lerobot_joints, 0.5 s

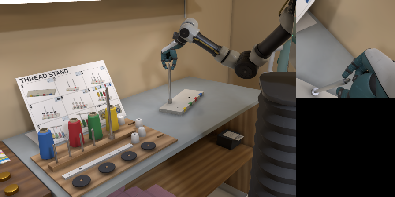R joints 29 28 96 18 -89 15, 542 -419 213, -1 -1 -100, 96 -27 -1, 10, tips 15 29 124, 15 65 125, 7 44 71, -10 40 63, -22 39 56. Torso joints 452. Base. Camera 232 861 523, 30 -89 -34, -95 -30 -5
{"j1.pos": 28.6, "j2.pos": 28.5, "j3.pos": 96.0, "j4.pos": 18.3, "j5.pos": -88.9, "j6.pos": 15.3, "grip.pos": 11, "thumb_x.pos": 14.5, "thumb_y.pos": 28.9, "thumb_z.pos": 124.1, "index_x.pos": 14.9, "index_y.pos": 64.9, "index_z.pos": 125.4, "middle_x.pos": 6.6, "middle_y.pos": 43.8, "middle_z.pos": 71.1, "ring_x.pos": -10.0, "ring_y.pos": 39.8, "ring_z.pos": 63.3, "little_x.pos": -21.7, "little_y.pos": 39.1, "little_z.pos": 56.3, "t1.pos": 451.6, "forward.pos": 0.0, "left.pos": 0.0, "turn_left.pos": 0.0}

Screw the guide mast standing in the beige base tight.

{"j1.pos": 39.8, "j2.pos": 37.5, "j3.pos": 77.0, "j4.pos": 61.3, "j5.pos": -94.3, "j6.pos": -44.9, "grip.pos": 4, "thumb_x.pos": 15.5, "thumb_y.pos": 33.0, "thumb_z.pos": 124.1, "index_x.pos": 15.9, "index_y.pos": 59.9, "index_z.pos": 125.4, "middle_x.pos": 6.6, "middle_y.pos": 43.4, "middle_z.pos": 74.3, "ring_x.pos": -10.0, "ring_y.pos": 39.8, "ring_z.pos": 65.3, "little_x.pos": -21.5, "little_y.pos": 39.1, "little_z.pos": 59.5, "t1.pos": 451.6, "forward.pos": 0.0, "left.pos": 0.0, "turn_left.pos": 0.0}
